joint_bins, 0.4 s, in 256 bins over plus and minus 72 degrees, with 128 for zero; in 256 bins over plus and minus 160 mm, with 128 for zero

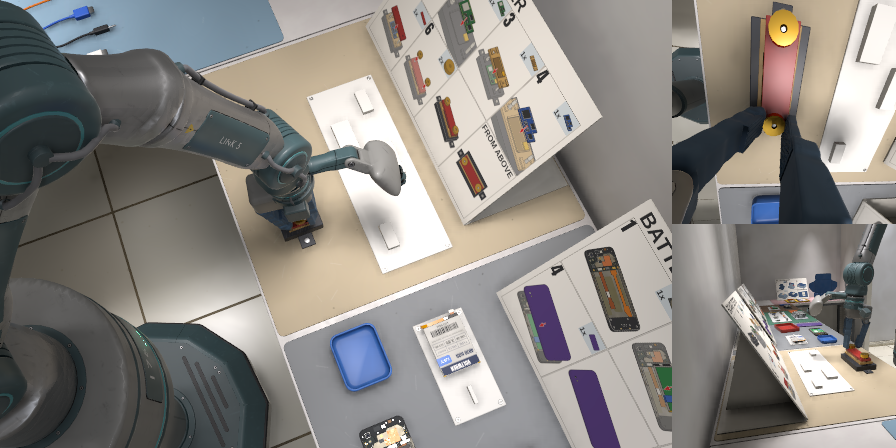R joints -10 32 124 -8 19 124, 493 67 53, 11 -3 -99, 95 -29 11, 24. Torso joints 193. Camera 380 -287 1033, 14 30 -94, 88 -47 -2

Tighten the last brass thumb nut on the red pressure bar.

127 128 127 124 130 149 58 128
